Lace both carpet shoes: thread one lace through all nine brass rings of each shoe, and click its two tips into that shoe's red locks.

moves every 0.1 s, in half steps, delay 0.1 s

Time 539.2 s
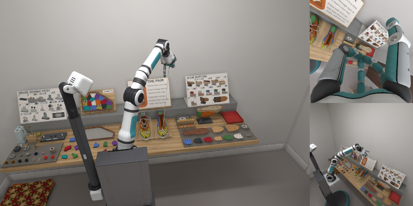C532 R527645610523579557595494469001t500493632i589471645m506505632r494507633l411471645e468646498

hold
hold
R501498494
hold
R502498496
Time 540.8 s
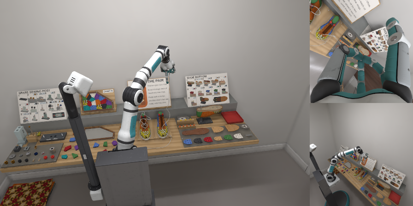C532 R525665614520584550597474505001t500493632i589471645m506505632r494507633l411471645e467646498

R489606522473444473500
R488606520474442475500
R488606520474440478500
R488606520475440479500
R486606524475442479500
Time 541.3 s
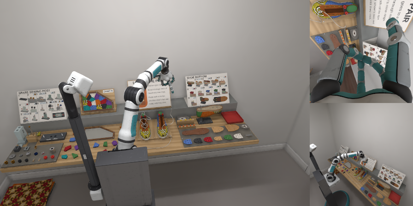C532 R523691619516591539575463555001t500493632i589471645m506505632r494507633l411471645e468648503

R485604526475446476500
R483604527474450475500
R479604528474452475500
R477602529474454472500
R476602530471456472500
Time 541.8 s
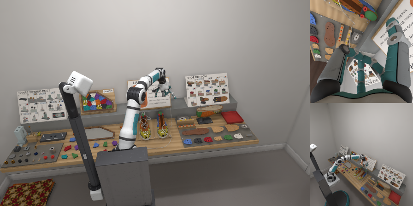C532 R518720627521595525530470590001t500493632i589471645m506505632r494507633l411471645e469654515

R476602533470458473500t500503498r506495494
R476602533468458474500
R476602533468456474500
R474602532468456477500
R476598530468460480500
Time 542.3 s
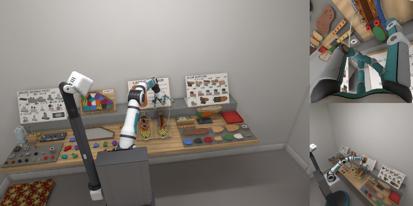C532 R511751637538592507482500598001t500493632i589471645m506505632r494507633l411471645e465671535

R475586526477472485500
R471572521488484492500
R471556511
R474544506499498498500
R484524503
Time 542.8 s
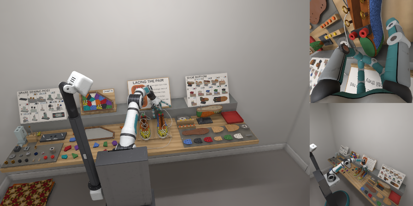C532 R505769642544590502468514594001t500493632i589471645m506505632r494507633l411471645e462682544

R494508499
hold
hold
hold
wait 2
R490510498
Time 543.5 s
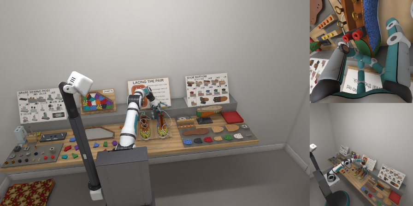C532 R504771642544590502468514594001t500493632i589471645m506505632r494507633l411471645e462684545

R481522495
R481522495
R486512496t500503498m497498497r504496496
R492504496t500501499m499499499r501499498
R497500497t500499500m500501500r500501500
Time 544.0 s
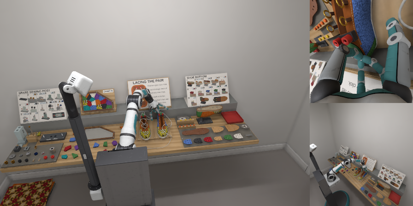C532 R500776642544590502468514594001t500493632i589471645m506505632r494507633l411471645e460685545

Rm500501500
Rt500499500m501501500r500501500
Rt500499500m501501500
Rt500497500m502503500r498502500
Rt500495500i508497496m502504500r498503499l492497496
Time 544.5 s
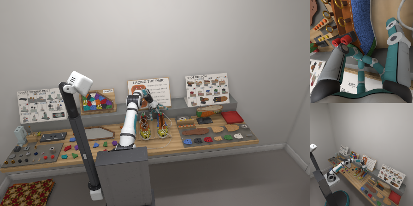C532 R500776642544590502468514594006t500490633i589471645m508507632r492509633l411471645e460685545

Ri513496492m501504500l487496492
Rt500497500i517494489r500501500l487496492
R499496498i515495489l488496492
R496488498i511497491l488496491
R493482498501500502500i506498495
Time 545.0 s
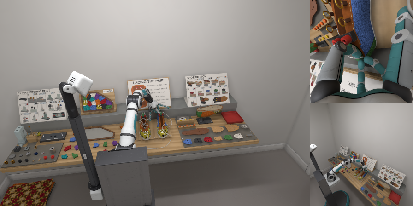C532 R499775642544590502468514594013t500486633i608465634m509511632r491512633l395466636e460685545

R495482497502504506500i504499497l495498495
R500486497503508510500
R510490500506516516500l497499497
R516494500509522524500
R519496497509526526500
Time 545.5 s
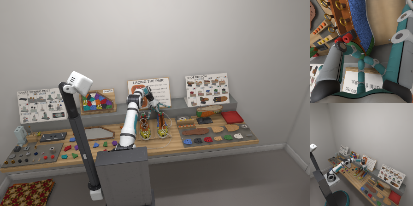C532 R500772642534594502478506597013t500486633i611464631m509511632r491511633l390464631e463684544

R519494497509526529500i502499498
R518496500507526530500
R520496499504526530500
R519498497503526529500
R517496499502526527500
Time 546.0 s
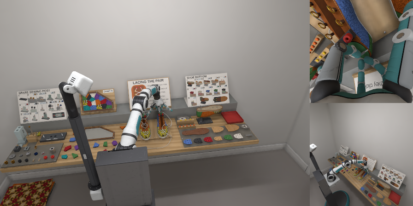C532 R504772642508600502502498600013t500486633i613463629m509511632r491511633l389464631e472688545

R514496499501522523500
R510496500500514516500
R503498497500508510500
hold
R500498497500500500500
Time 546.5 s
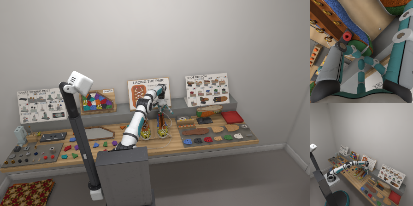C532 R506772642495600502514499599013t500486633i613463629m509511632r491511633l389464631e477693546

hold
hold
hold
hold
hold
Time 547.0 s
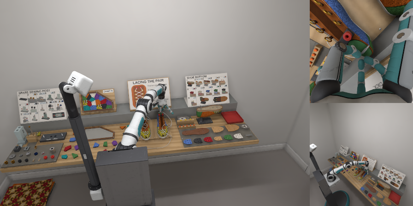C532 R506772643495600502514499599013t500486633i613463629m509511632r491511633l389464631e477693546

hold
hold
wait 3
R495506497500502497500
R492514496499502496500
R495518497
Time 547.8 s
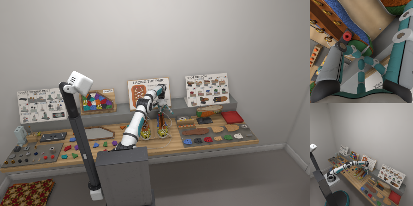C532 R506772643496600502515499599013t500486633i613463629m509511632r491511633l389464631e476693546

R499516498
hold
hold
Rt500500501m499499500r501499500l498500498
Rt500504501m497497500r503496500
hold
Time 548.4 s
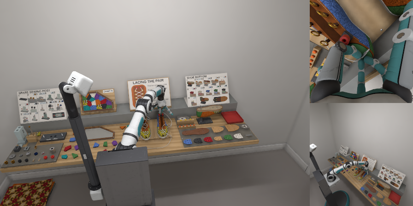C532 R505775642497600501515499599011t500487631i613463629m509511632r492511633l389464631e476694546

Rt500504501m497497500r503496500l498499498
Rt500504501m497496500r504495500
Rt500499501m499500500r505495501
Rr505494500
Rr506493499
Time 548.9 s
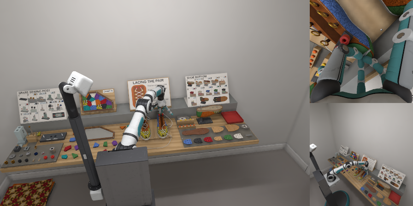C532 R505775642497600501515499599003t500491633i613463629m507508634r494507635l389464631e476694546

Rt500501500m498499499r503498498
Rt500504498i499501501m496497497r503498496l499500499
Rt500506496i495502504m495496496r504497495l503501503
Rt500504497i493502506l506502505
Rt500504497i494502505l507502506
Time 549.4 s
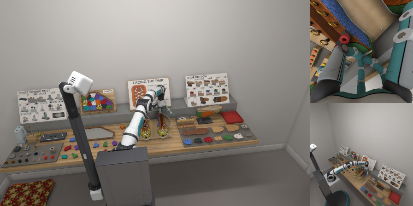C532 R505775643497600501515499599002t500491632i610465632m507508633r496505635l391465633e476694546

R496494495i494502505l506502505
R496484495i494502505l504501503
R497474497i494502504
R500470497i494502504
R500474497i494502504l502501501
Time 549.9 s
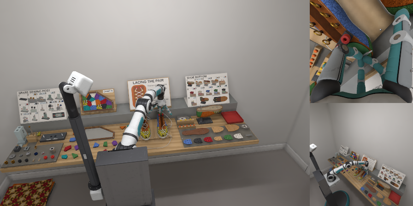C532 R505772642497600501515499599002t500491632i601467639m507508633r496505635l399467639e475692546

R500478497i493502504
R499486498
Rl503501502
Ri497501502l505501503
R500498497i497501501
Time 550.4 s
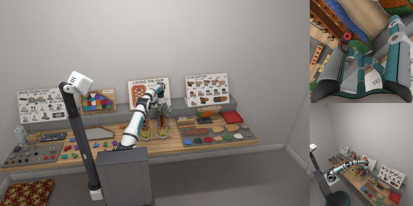C532 R505768642497600501515499599002t500491632i593470643m507508633r496505635l401468641e475692545

R500496497l502501501
R501488492l502501501
R501484486i499500501
R504486471503500500500l502501501
R507496455503498503500
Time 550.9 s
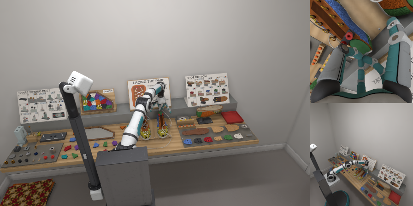C532 R505766641497600501515499599002t500491632i590471645m507508633r496505635l406470643e475687543

R510500437i499500500l502501501
R513504427499496498500i500500499
R511504429495496494500l502500501
R510506437491496492500
R506506454490496490500
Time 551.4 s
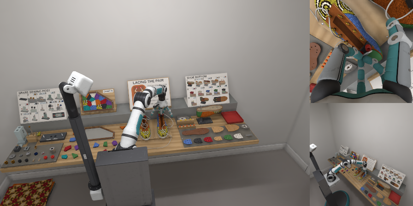C532 R508767624499600500512500599002t500491632i589471645m507508633r496505635l409470645e475672533

R505504465490496490500i500500501
R503504469488498492500
R505504465488500492500
R507508452487502490500
R510510440485506489500
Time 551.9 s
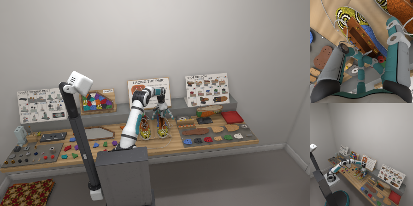C532 R510769614507599490511509599002t500491632i590471645m507508633r496505635l410470645e473669531

R510514434487514487500i501500499
R509516435490520490500
R506516448492518494500i500500499
R505514465495514497500i499500500
R500516484497510497500
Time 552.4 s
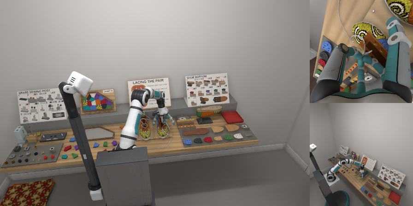C532 R512774599513597479525517595002t500491632i590471645m507508633r496505635l410470645e473665527

R497520500499506498500
R492522509
R493518511
R496508508
R500500503
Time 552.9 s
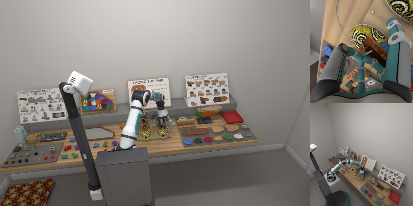C532 R511779600513597478528518594002t500491632i589471645m507508633r496505635l410470645e473668530

R500498497
hold
hold
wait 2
R496500498
R492502499501498502500
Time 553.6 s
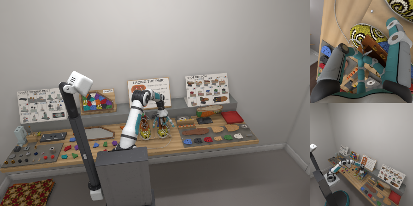C532 R512779600513597478528518594002t500491632i589471645m507508633r496505635l410470645e473668530

R492504499504498502500
R492502499507498502500
R492502499508498504500
R494502499507498502500
R497502500
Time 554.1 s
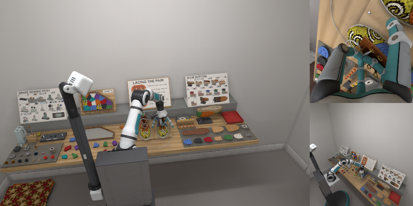C532 R509780600511598483526514595001t500491632i589471645m507508633r496504635l410470645e472666528

R496500498503500500500
hold
R499500498
hold
hold
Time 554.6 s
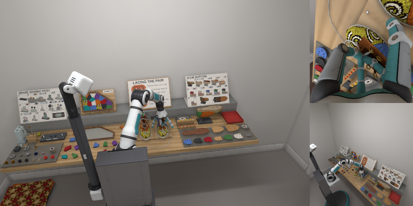C532 R509780600511598485527512596001t500491632i589471645m507508633r496504635l410470645e472666528

R499502498504498502500
R496502498507496502500
R496502498510496502500
R496504498511496504500
R497504497511496504500
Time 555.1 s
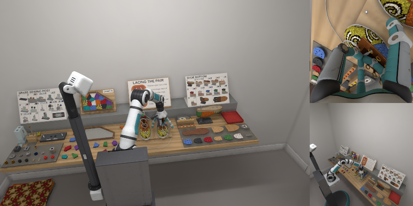C532 R509780601509599491525507597001t500491632i589471645m507508633r496504634l410470645e472663525

R497504497511496504500
R497506497511496504500
R497504497513496503500
R497504497513498503500
R500504497511498504500
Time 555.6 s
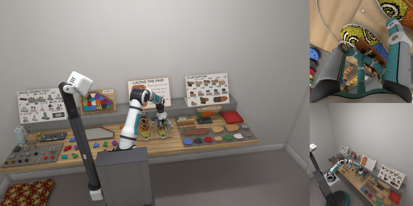C532 R508781601507600502522496598001t500491632i589471645m507508633r496504635l410470645e472660522

R499502496511498504500
R497504497511498504500
R497504497511498504500
R497504497511498504500
R497504497511498504500
